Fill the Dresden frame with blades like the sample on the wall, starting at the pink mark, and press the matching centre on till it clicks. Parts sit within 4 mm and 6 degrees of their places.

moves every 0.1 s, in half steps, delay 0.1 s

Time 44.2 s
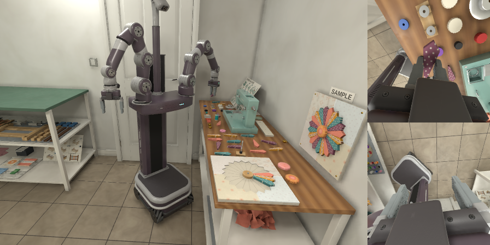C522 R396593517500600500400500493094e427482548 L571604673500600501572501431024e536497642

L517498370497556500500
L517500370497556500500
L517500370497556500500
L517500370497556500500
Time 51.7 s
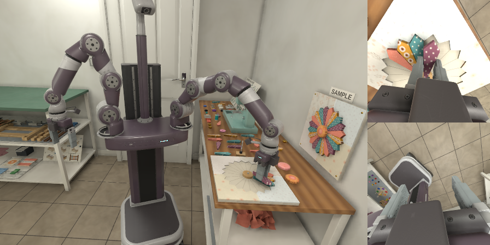C522 R361610450500600500404500530094e400499469 L587628417499600500417500444024e545534456

hold
hold
hold
hold
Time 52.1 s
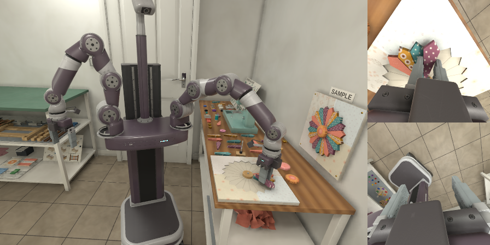C522 R361610450500600500404500530094e400499469 L588629416501600500417501444024e545534456

hold
hold
L497498503
hold
L499498502
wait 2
L496506499
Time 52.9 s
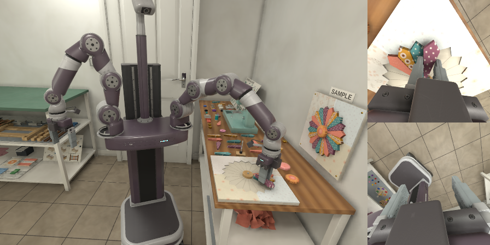C522 R361610450500600500404500530094e400499469 L588629416501600500417501444024e545534456

L493512499499500502500
L492512503
L493508508
L495504509
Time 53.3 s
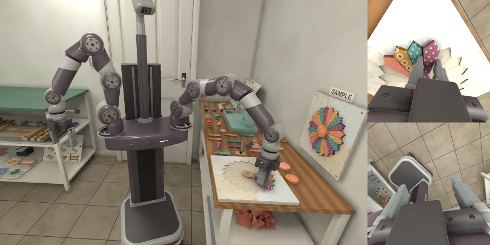C522 R361610450500600500404500530094e400499469 L586632417500600500417500444024e545535456

L495502509
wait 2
L499498502
hold
L499498502500500500516
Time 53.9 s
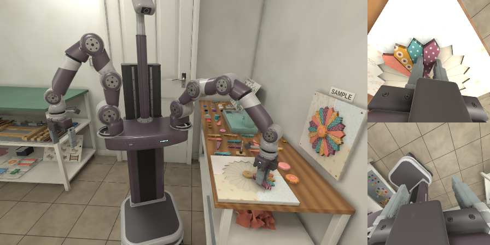C522 R361610450500600500404500530094e400499469 L586633418500600500417500444024e545534456

hold
hold
hold
L500496500
L500490500
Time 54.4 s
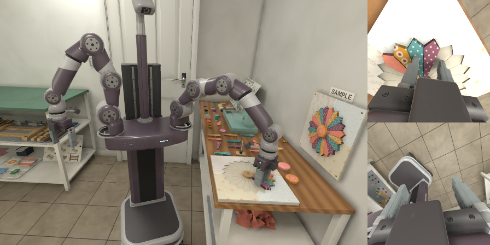C522 R361610450500600500404500530094e400499469 L586632418500600500417500444040e545534456

L497482503
L491472513500496500500
L483466525500492500500
L468470549500486500500
